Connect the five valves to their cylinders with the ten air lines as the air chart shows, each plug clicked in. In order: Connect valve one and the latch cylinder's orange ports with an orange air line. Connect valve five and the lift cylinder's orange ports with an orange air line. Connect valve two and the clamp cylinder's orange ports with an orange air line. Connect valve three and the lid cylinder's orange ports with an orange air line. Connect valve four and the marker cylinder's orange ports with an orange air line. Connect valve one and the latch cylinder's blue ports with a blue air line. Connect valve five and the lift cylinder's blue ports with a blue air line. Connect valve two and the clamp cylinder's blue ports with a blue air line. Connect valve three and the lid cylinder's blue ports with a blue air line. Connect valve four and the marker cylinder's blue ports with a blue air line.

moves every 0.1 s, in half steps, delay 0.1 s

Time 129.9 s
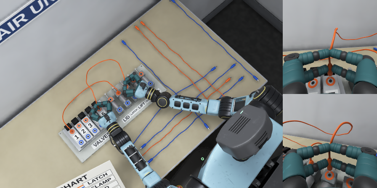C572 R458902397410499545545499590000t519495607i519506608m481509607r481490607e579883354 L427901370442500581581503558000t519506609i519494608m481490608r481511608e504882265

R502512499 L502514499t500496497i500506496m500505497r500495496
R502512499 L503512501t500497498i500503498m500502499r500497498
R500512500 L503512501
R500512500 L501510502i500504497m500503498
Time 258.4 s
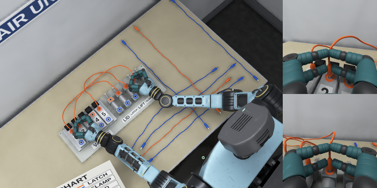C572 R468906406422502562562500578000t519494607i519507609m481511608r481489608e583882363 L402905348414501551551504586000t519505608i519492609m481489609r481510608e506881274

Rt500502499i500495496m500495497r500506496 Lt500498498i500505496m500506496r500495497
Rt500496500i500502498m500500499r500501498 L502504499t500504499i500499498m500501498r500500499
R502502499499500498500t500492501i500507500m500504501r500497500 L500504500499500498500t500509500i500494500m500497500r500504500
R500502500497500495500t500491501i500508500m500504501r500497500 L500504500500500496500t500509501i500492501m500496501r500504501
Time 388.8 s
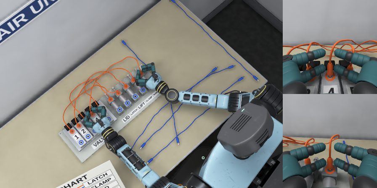C572 R477906415426505567567499574014t519485609i519515609m481516609r481485609e590885361 L418906363436502577577502564014t519515610i519485610m481484609r481515610e504882268

R498498501491500492500 L499498503490500490500
R497500502489500488500 L498498504487500485500
R498500504488500486500 L498496504486500483500
R497498502490500490500 L499498503488500486500
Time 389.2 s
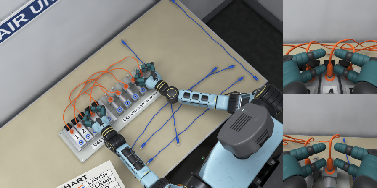C572 R476906415427512567567500574014t519485609i519515609m481516609r481485609e590885360 L418906364436511577577501564014t519515610i519485610m481485609r481515609e503882266

R498498501 L501498502
hold
R502498499499500498500
R502498499
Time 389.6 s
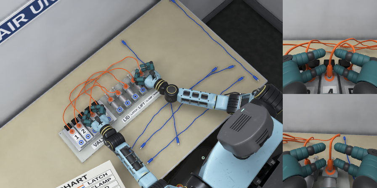C572 R476907415427517566567500574014t519485609i519515609m481516609r481485609e589885359 L418907364437517576577500564014t519515610i519485610m481485609r481515609e501882265

hold
hold
Rt500505500i500495500m500495500r500505500 L500498500t500495500i500505500m500505501r500495500
R502498499
Rt500505500i500495500m500495500 Lt500495500i500505500m500505500r500495500
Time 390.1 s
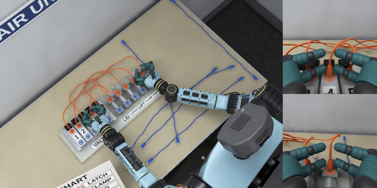C572 R476907415427518566567500574012t519486609i519515609m481515609r481485609e589885359 L418906364437517576577500564013t519514610i519485609m481486609r481514609e500882265

R502496499t500505500i500495500m500500499r500499500 Lt500494499i500505499m500499499r500500499
Rt500505500i500495500m500501499r500499500 L501498502t500494500i500505500m500499499
Rt500505500i500495500 Lt500495500i500505500
R502500499t500506500i500495500 L503498498t500497497i500504497m500505497r500495497
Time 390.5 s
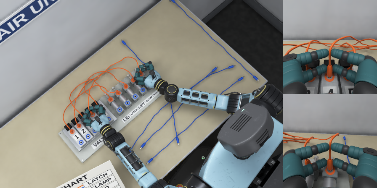C572 R476906415427518566567500574001t519492610i519509610m481513610r481487609e589885359 L417906364437517576577500564001t519508610i519491610m481487609r481513610e500882265

R503502498t500504497i500495496m500495497r500505497 L504500495t500492492i500513489m500513491r500487491
R503504498t500509491i500486488m500486490r500514490 L502504496t500487487i500519481m500520484r500481484
R502508499t500513486i500479480m500480484r500520484 L503508498t500486487i500520480m500520482r500480482
R500512500t500514486i500479479m500480483r500519483 L502514499i500520481
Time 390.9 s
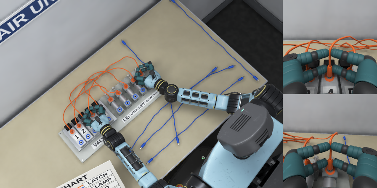C572 R476907415427518566567500574000t519494611i519509611m481513609r481488609e589885359 L418906364437517576577500564000t519508610i519491609m481489609r481511609e501882265

R498518501t500513488i500481481 L500520500
R499524503t500512489i500482482 L498524501
R499526503 L498526501
hold
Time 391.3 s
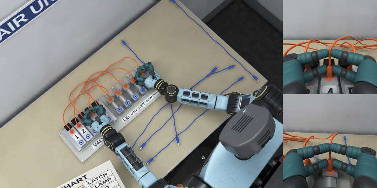C572 R476907415427517566567500574000t519495608i519506608m481511608r481490608e588884359 L418907364437516576577500564000t519508609i519492609m481489608r481510608e500881266

hold
R499512503 L500512500
R499508503 L500510500
L500508500
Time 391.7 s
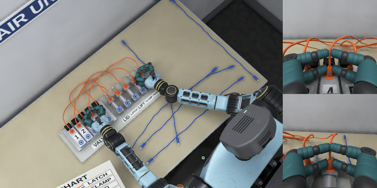C572 R476908415427517566567500574000t519495608i519506608m481511608r481490608e588884359 L418908364437516576577500564000t519508609i519492609m481489608r481510608e500881267

hold
hold
hold
R501504502t500510491i500484485m500483486r500516486 L502506499t500488489i500517484m500518485r500483485
R502502499t500503496i500493492m500490493r500509493 L501502497t500496494i500508492m500509492r500491492
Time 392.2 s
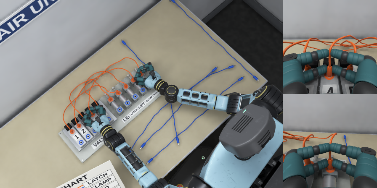C572 R476908415427518566567500574000t519495608i519506608m481511608r481490608e588885359 L418908364437517576577500564000t519508609i519492609m481489608r481510608e500881266

R507500496t500494500i500504499m500500499r500499499 L505500493t500506499i500496499m500498499r500503499
R513498490t500490501i500508501m500504501r500495501 L511496487t500509501i500491501m500494501r500507501
R526490478t500490502i500509502 L524490473t500510502i500490502m500494501r500507501
R538482466499500503500t500492501m500503501r500496501 L536482463t500506501m500495501r500506501
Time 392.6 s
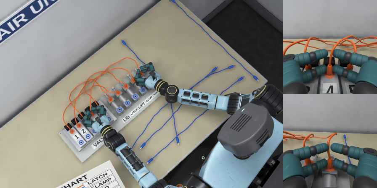C572 R477908415427518566567500574006t519488608i519511608m481513608r481487608e589885359 L418908363437517576577500564011t519514609i519487608m481486609r481514609e501882265

R545472458497504511500t500497501i500503501r500499501 L556474465504502502500t500502500i500497500m500498500r500502500
R548468459490508519500t500501500 L574470476507504500500t500499500
R551460464480506534500m500500501 L593464488509514499500r500499500
R556454470477500543500m500499500 L608460496507528496500
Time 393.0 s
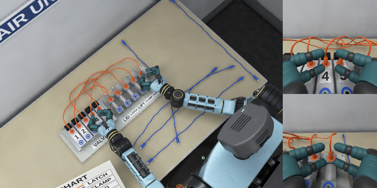C572 R484904408428516567569507572014t519484609i519515609m481515609r481485609e597887355 L428904358438516577578499563019t519517609i519482609m481483609r481518609e507885257

R567450473486484545500 L619458498502540492500e452476396
R576452472501470538500 L625460500495546487500i500500501
R574462472521462520500 L611470496487544482500
R566474474536458502500 L591480494480538481500
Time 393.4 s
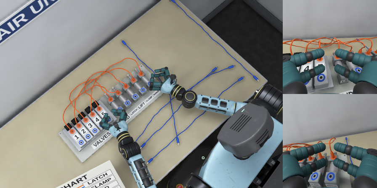C572 R494896403420503560558526577013t519485609i519515610m481514609r481485609e610887351 L446897358455518588589495546018t519517609i519482609m481483609r481517609e505883243

R556484477544458488500 L568490491476530482500
R551488480548460479500 L554494490472526484500
R549492481550464474500 L547494489473522485500
R548492484552466470500 L543496487471520486500
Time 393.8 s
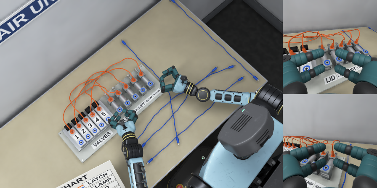C572 R503893399408497540540503592013t519485609i519515610m481514609r481485609e626882362 L458896357472533590594491532018t519517609i519482609m481483609r481517609e491874233

R547492485551468468500 L542498485470518487500
R548492486550470467500 L540498486470518487500
R547492489548470463500 L540500486468516488500
R550490490547472461500 L540500486468516488500
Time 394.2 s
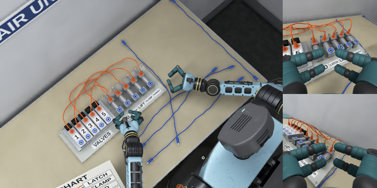C572 R511892397403505523521471594013t519485609i519515610m481514609r481485609e637873371 L465896355484549586596489524018t519517609i519482609m481483609r481517609e482866232

R553490492545474458500 L542502485468516488500
R557492495543476455500 L546502483466516489500
R560494500540478449500 L547504482466516489500e473478525
R562494508536482447500 L553506484465516492500
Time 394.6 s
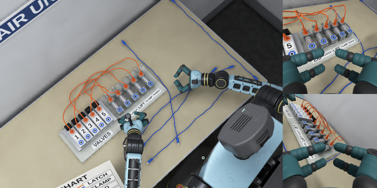C572 R519891395404524512497446584013t519485609i519515610m481514609r481485609e644872363 L473896353494564576597487519018t519517609i519482609m481483609r481517609e477862234

R565492513530484444500 L555508483465516492500
R570490517523486440500 L557510483465516495500
R574490520517488437500 L561514481465516495500
R576490523511490434500 L565516481466516497500
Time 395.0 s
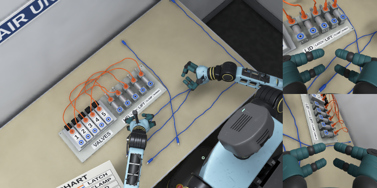C572 R530890397415551509471439573013t519485609i519515610m481514609r481485609e649866365 L482898350503578563598486513018t519517609i519482609m481483609r481517609e474860238

R578490527503492434500 L567520480466516497500
R580492530499492434500 L569522479465514499500
R583494533493494432500 L570526478465512499500
R586498534491496432500 L575528478464512502500
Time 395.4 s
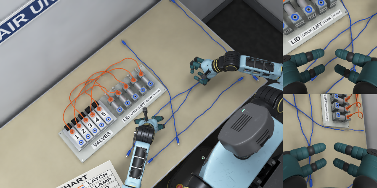C572 R544890401438578506446452570013t519485609i519515610m481514609r481485609e651857376 L493902346509588546599487507018t519517609i519482609m481483609r481517609e473861245

R593500534489498433500 L578532476465510504500
R601508532487500434500 L583538475464508505500e516518567
R615522528487500434500 L591550473458506508500e525522580
R626536522489502437500 L597560472453502511500
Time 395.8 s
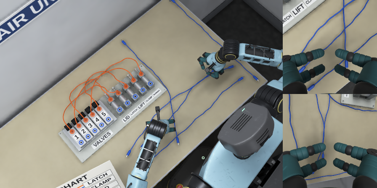C572 R560891407471596500432479571013t519485609i519515610m481514609r481485609e650847387 L506908342509596527599490504018t519517609i519482609m481483609r481517609e475864254

R625552513494506450500 L593570474457496513500
R610562503499510466500 L579570477466492513500
R580560498502510480500 L556562482480492509500
R547548494 L533548486490494506500
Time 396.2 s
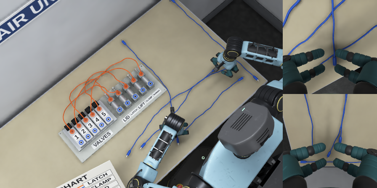C572 R577899409494600497431498573013t519485609i519515610m481514609r481485609e652845385 L518918339503600506600497507018t519517609i519482609m481483609r481517609e482869267

R522530494 L514530492
hold
hold
hold
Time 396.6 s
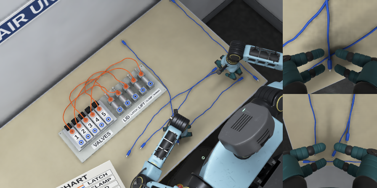C572 R583905409499600498433501574013t519485609i519515610m481514609r481485609e655846381 L522925337500600502600500510018t519517609i519482609m481483609r481517609e486872269

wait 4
L498500497
hold
hold
hold
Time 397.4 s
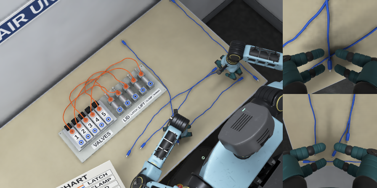C572 R584905409499600498433501575013t519485609i519515610m481514609r481485609e655846380 L522925337500600502600500510018t519517609i519482609m481483609r481517609e486872269

L499506487500486500500t500499499i500502499m500502499r500498499
L497512479500472500500t500496498i500506497m500506497r500494497
L497520479500472500500t500498499i500503498m500502499r500498499
L497526483501480502500t500496498i500506497m500506497r500494497
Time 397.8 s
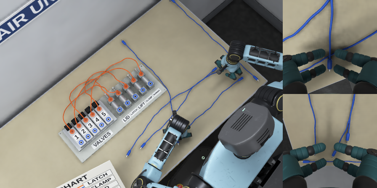C572 R584905409499600498433501575013t519485609i519515610m481514609r481485609e655846380 L522926336500600502599500516015t519516608i519484609m481484608r481515608e486872267

L499526491t500500501i500501500m500501500r500499500
L500524496500498500500i500499502m500499502r500501502
L503518501500506500500
L503514505500514500500e498494513
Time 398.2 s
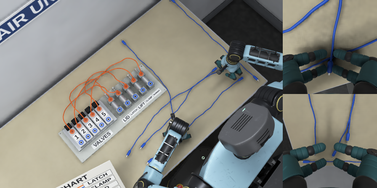C572 R584905409499600498433501575013t519485609i519515610m481514609r481485609e655846380 L522930334499600502597500524010t519514608i519487607m481487607r481512607e487874265

L507508508500518500500
L508508509500516500500r500502501
L507508508t500501501i500499501
hold
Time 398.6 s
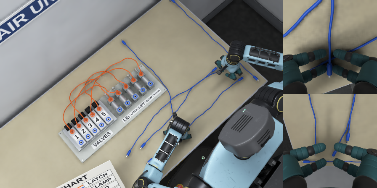C572 R584905409499600498433501575013t519485609i519515610m481514609r481485609e655846381 L523931335499600501599500516011t519514608i519486608m481486608r481513608e487873267

Lm500498502r500503502
Lt500502502r500503503
Li500498502m500498503
Lr500504503
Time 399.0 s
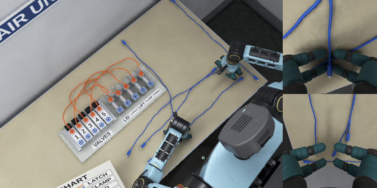C572 R584905409499600498433501575013t519485609i519515610m481514609r481485609e655846381 L523931336499600501599500515011t519513608i519486608m481486608r481513608e487873268

Lt500497502i500503502m500503503r500498503
Lt500496501i500504501m500504502r500497502
Lt500496501m500504501r500496501
L500510500t500495500i500505500m500499500r500501500
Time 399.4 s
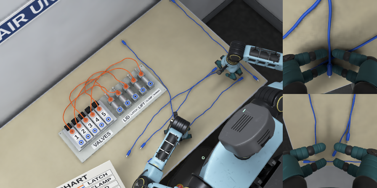C572 R584905409499600498433501575013t519485609i519515610m481514609r481485609e655846381 L523931336499600501599500514006t519510609i519488609m481488609r481512609e487873268

Lt500495500i500505500
Lt500495500i500505500
Lt500495500i500504500
Lt500499500i500501500m500500501r500500501
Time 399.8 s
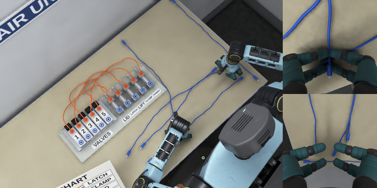C572 R584905409499600498433501575013t519485609i519515610m481514609r481485609e655846381 L523931336499600501599500514000t519506609i519492609m481487608r481512608e487873268

L499510498500500500500t500499499i500503498m500503499r500497499
Lt500498498i500505497m500505498r500495498
Lt500497498
L499506498
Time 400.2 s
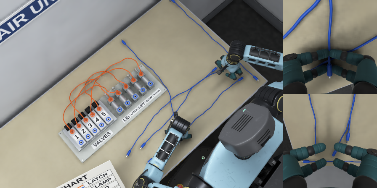C572 R584905409499600498433501575013t519485609i519515610m481514609r481485609e655846381 L523931336499600502599500514000t519506608i519492608m481488607r481511607e487873268

L499504498
L499502498
L499498498
L498492497
L498486497
L499478498
L501474497i500505497
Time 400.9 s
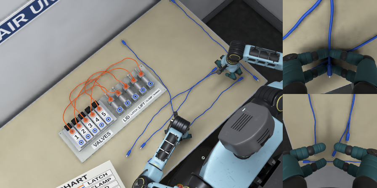C572 R584905409499600498433501575013t519485609i519515610m481514609r481485609e655846381 L523930336500600502599500514000t519506609i519492609m481488608r481511608e487873268

L501474497
L501476497
hold
hold
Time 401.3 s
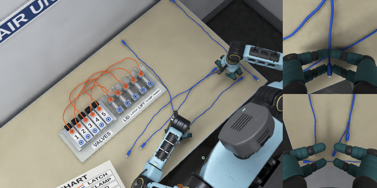C572 R584905409499600498433501575013t519485609i519515610m481514609r481485609e655846380 L523926336499600502599500514000t519506609i519492609m481488608r481511608e486872268

hold
hold
L508490498498500497500
L517480497497502490500
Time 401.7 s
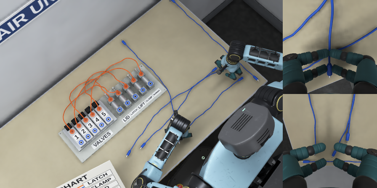C572 R584905409499600498433501575013t519485609i519515610m481514609r481485609e655846381 L523925336500600502599500514000t519506609i519492609m481488608r481511608e486872268

L536462498494502481500
L550444499492502470500
L560422512496498461500e507500521
L562404524503494452500
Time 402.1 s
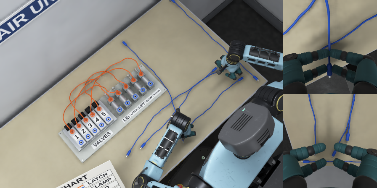C572 R584905409499600498433501575013t519485609i519515610m481514609r481485609e655846380 L529918336511599498598489514000t519506609i519492609m481488608r481511608e487873270

L560392532506488446500
L556388533507482443500
L550380531507482443500
L546372529504482442500
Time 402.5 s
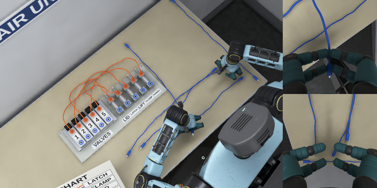C572 R584905409499600498433501575013t519485609i519515610m481514609r481485609e655846380 L540901341539592503590461520000t519506609i519492609m481488608r481511608e489873272

L536362523503490445500
L527354519504500447500e499484535
L518350515509508451500e485472538
L511348512514510453500e485470538
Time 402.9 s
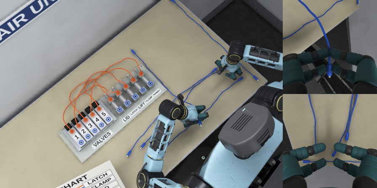C572 R584905409499600498433501575013t519485609i519515610m481514609r481485609e655846380 L546881345562578507575439523000t519506609i519492609m481488608r481511608e491873277

L509346511521512456500e495476540
L509346511524512458500
L509344511527512463500
L508346514529512470500
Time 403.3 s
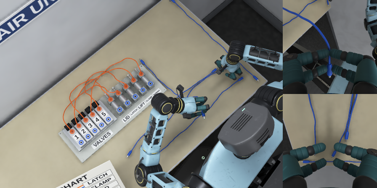C572 R583905409499600498433501575013t519485609i519515610m481514609r481485609e655846380 L548853348581558509557419510000t519506609i519492609m481488608r481511608e490869283

L506344515529512479500
L505344518527512487500
L505344516525512495500e479400572
L505344516522510501500e478382570
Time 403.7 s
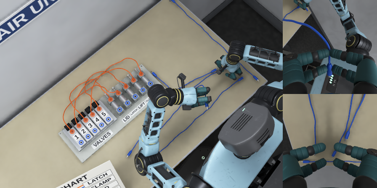C572 R584905409499600498433501575013t519485609i519515610m481514609r481485609e655846380 L549828351588547512548412494000t519506609i519492609m481488608r481511608e490861294

L504342514521508504500e468362557
L503340512520506507500e477358548
L503342512520502507500e481352536
L506352515519498505500e488354523
